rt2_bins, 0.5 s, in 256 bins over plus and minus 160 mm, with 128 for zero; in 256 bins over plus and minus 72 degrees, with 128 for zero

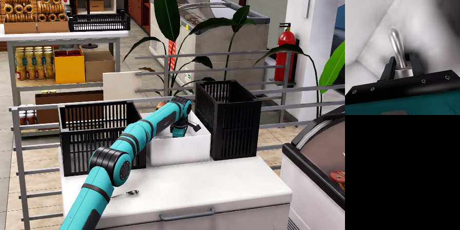R 1154 85 804, 27 9 -96, -93 -24 -28, 34. Camera -586 -835 1756, 81 45 -38, 50 -87 3

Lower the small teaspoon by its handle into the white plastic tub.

0 94 120 194 129 130 132 175
